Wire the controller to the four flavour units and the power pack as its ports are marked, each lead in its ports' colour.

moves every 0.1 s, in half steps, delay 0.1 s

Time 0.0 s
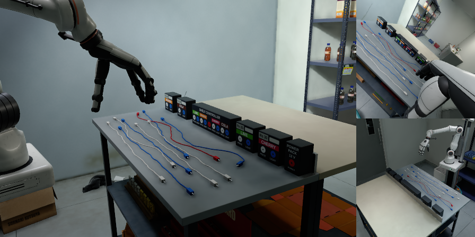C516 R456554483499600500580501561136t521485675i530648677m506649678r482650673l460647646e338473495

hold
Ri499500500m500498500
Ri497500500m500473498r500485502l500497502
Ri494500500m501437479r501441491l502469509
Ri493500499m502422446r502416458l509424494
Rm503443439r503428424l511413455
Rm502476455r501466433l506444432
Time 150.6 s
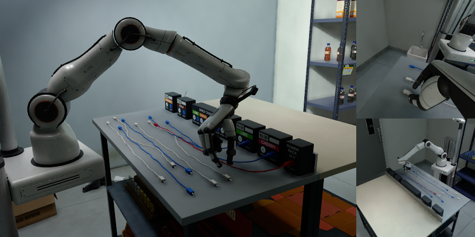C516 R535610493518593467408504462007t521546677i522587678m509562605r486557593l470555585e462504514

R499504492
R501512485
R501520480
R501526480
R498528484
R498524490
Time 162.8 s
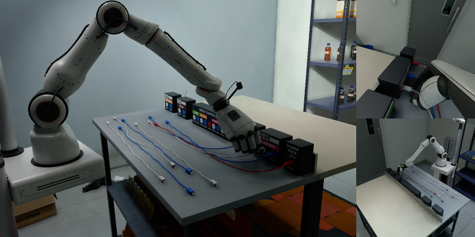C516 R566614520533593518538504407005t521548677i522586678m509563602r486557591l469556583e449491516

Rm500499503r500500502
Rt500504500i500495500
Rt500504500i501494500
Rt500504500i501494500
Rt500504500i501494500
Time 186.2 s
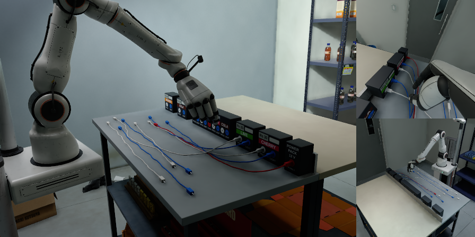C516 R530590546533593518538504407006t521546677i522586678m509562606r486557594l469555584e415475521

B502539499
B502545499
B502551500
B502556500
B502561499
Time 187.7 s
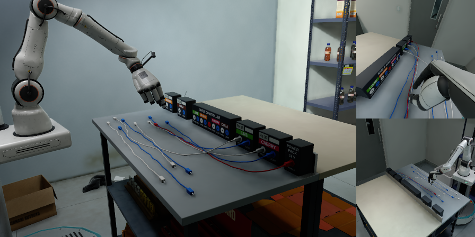C516 R474590625533593517537504407006t521546677i522586678m509562606r486557594l469555584e358475602

B502552500
B502546500
B502541499
B501534499
B501526500
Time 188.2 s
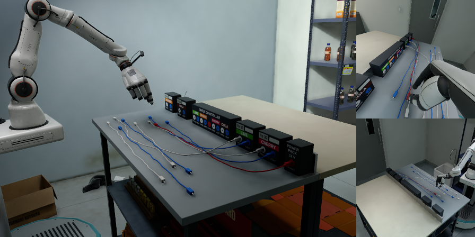C516 R460590645534593517536504407006t521546677i522586678m509562606r486557594l469555584e347475619

B500518500
B500510500
hold
hold
hold
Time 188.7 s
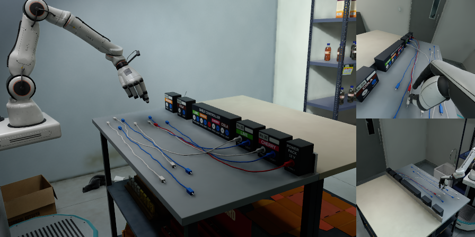C516 R455590652534593517536504407006t521546677i522586678m509562606r486557594l469555584e342475626

hold
hold
R511502494
R521506488
R526510484500492500500
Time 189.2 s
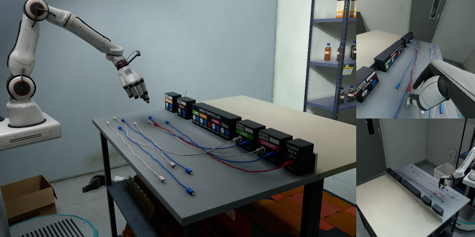C516 R457590651533593517536504407006t521546677i522586678m509562606r486557594l469555584e343476626

R528510483503484501500
R528508483505474502500
R526506484507468502500
R523506483508466504500
R522506483508464505500
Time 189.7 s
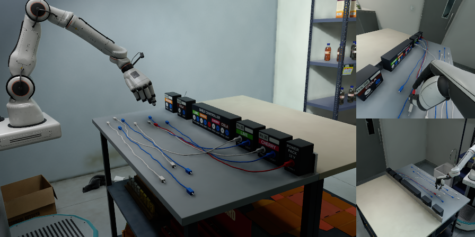C516 R464593648528593526552508415006t521546677i522586678m509562606r486557594l469555584e345476623

R522506485508466505500
R519504489508468504500
R517502489506472504500
R515502490503474503500
R514502493503476501500
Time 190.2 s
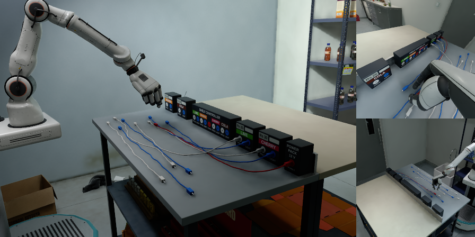C516 R469596645511592539576518437006t521546677i522586678m509562606r486557594l469555584e349477618

R512502493503478501500
R511504494503478501500
R512502493500478500500
R512504493500478500500
R512504493499476498500
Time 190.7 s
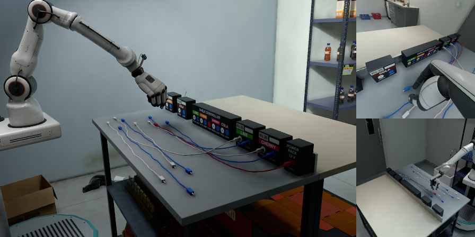C516 R472597644501591541586520454006t521546677i522586678m509562606r486557594l469555584e353479617

R512504493499474496500
R513506495500474496500
R513506495500474496500
R512508493500472494500
R511506496499472492500
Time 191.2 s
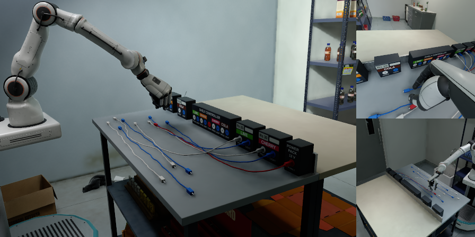C516 R476599642493591540596517478006t521546677i522586678m509562606r486557594l469555584e360482614

R511508496499472492500
R513510495499470492500
R515514494500468489500
R516516496502468489500
R515516499503468490500
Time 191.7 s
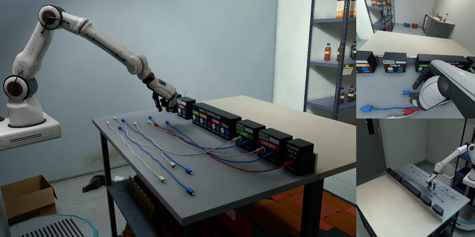C516 R480602641489592536599509507006t521546677i522586678m509562606r486557594l469555584e368487611

R513520500502472493500
R510524503500478496500
R503526507501488497500
R499522509
R496512506
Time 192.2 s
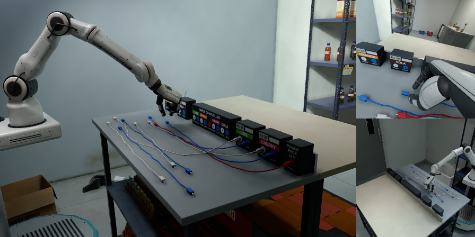C516 R483609642486593535596505527006t521546677i522586678m509562606r486557594l469555584e375493609

hold
hold
hold
R498506507
R497514516
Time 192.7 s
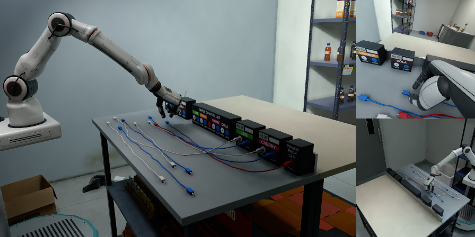C516 R483610642486593535596504526006t521546677i522586678m509562606r486557594l469555584e375493610

R495524521
R495530521500498500500
R496532517
R497528510
R498520505
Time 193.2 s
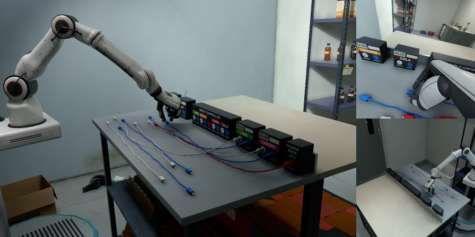C516 R483618647485593535596505527006t521546677i522586678m509562606r486557594l469555584e379496612

R499512503
R496512501i500502500
Ri500503501
Ri500504501
Ri499504501
Rt499503500i499501501
R494506502t500505500i500498501
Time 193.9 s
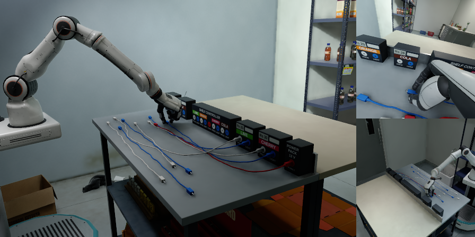C516 R483619648486593535596504527005t522546677i523584678m509562606r486557594l469555584e380497612

R494502502i500497501
R494502502t500505500i501495500
Rt500501500i500498500
R496502500t500505498i501494498m500500498r500500499l501501499
Rt500510496i501490496m500499495r500500496l501501497
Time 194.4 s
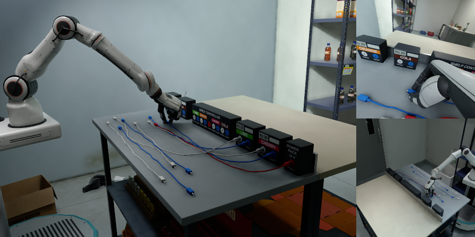C516 R483619648486593535596504527001t522550677i523582679m509562606r486557594l469555584e379496612

R496502500t501513496i502488496l501501496
Ri502489496m500500495r500500496l501501496
R496498500m500500495r500500496l501501496
R496490500r500500496
R497478499t501510497i501490497m500500496r499501496l500501497
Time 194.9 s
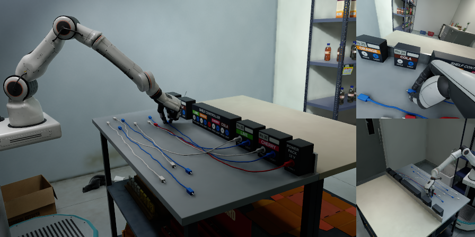C516 R483619648486593535596504527000t522551676i523581678m509562598r486557588l470557579e379496612

R503458490500506500500t501506498i501494498m500500496r499501496l500501497
R508444482501512502500t501505499i501496499m500500496r499501496l500501497
R513440467500520504500t501506498i501495498m500501496r500501497
R521442454498528507500t501508498i501493498m500501497r500502498l500501498
R528452443499534509500t501509497i501492497m500501497r500502498
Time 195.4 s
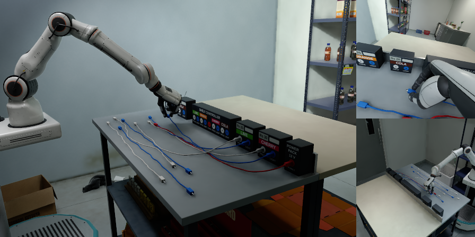C516 R485608644488592536598506518000t522551677i523581678m509562593r486558583l469558575e374492611

R529466440500536511500t501510497i501490497r500502498l500501498
R531474441500536511500t501511497i501489497m500501498r499502498
R530480442499536509500t501512496i501488496
R528486443499536509500
R528490445499536509500
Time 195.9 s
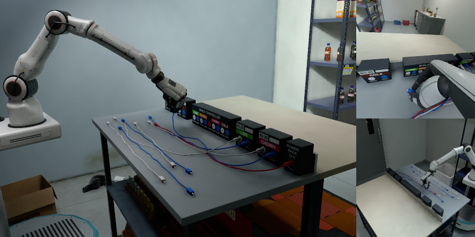C516 R494599627492591541597516482000t522552676i523581678m509564589r485561580l469560572e373491608

R528494445500536504500r500500499
R527496445499536503500
R527496445498538501500
R527498447497538497500
R528502449496536495500
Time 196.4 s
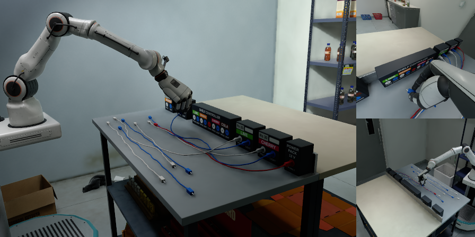C516 R503598611504591542584520449000t522551676i523580678m509564589r486561579l469560572e376493606

R527504452493534494500
R527506453493534494500
R527508458493534492500
R531512457491534493500
R535516457489534493500
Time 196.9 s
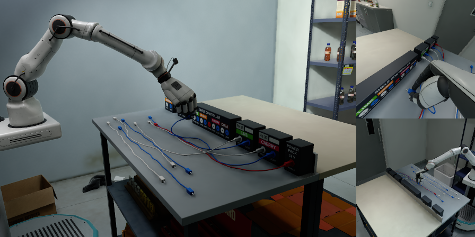C516 R512600598521592534564513424000t522551676i523581678m509564589r486561579l469560572e380497606

R543522456489534493500
R549530458490534495500
R547538472492528496500
R542540486495522498500
R529532498
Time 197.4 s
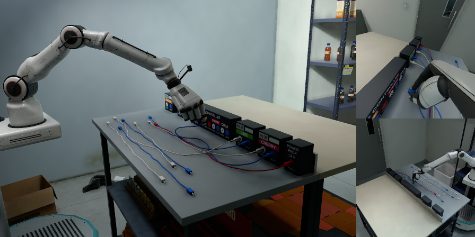C516 R525607586532593520541506409000t522551676i523581678m509564589r486561579l469560572e391511608

R518522504
R506510504
R499504503t501508498i501492498m500500499
Rt501505499i501496499m499500500
Rm500499501r500500501l501499501
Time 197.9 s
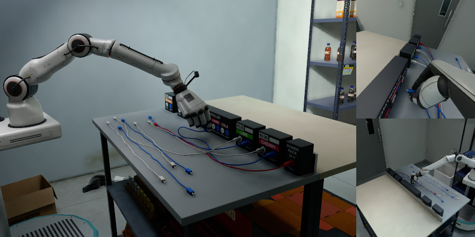C516 R529612587533593518538504407000t522551676i523581678m509564589r486561579l469560572e394516608

R500498500t500505499i501495498m500499502r500499502l501499502
R507496506500502500500m500499502
R512496510
R518496513500502500500
R517498511500504500500t500507498i500494498
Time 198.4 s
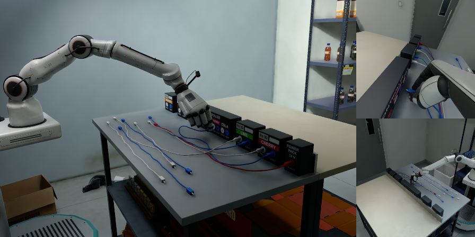C516 R531612588533593518537505407000t522551677i523581678m509563591r486560582l469559574e396519609

R512496510t500506499i500495499m500500501
R509498507499500498500t501507498i501494498
R506496504t500505499i501495499m500500499r500501499
R504498505t500505498m500501500
R503496503r500500501
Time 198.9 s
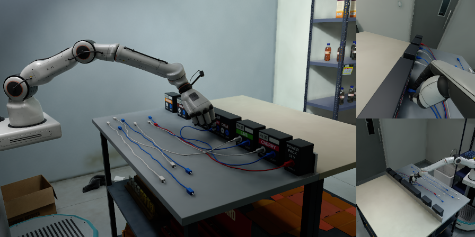C516 R535612590533593517535504407000t522551677i523582678m509563591r486560581l469559574e398523610

R503496503m500500501
Rt501506499i501493498r499500500
Rt501507498i501491497m500500499r500501498l500500499
Rt502508498i502490497m500500498
Rt502510497i502489496r500501498l500501499
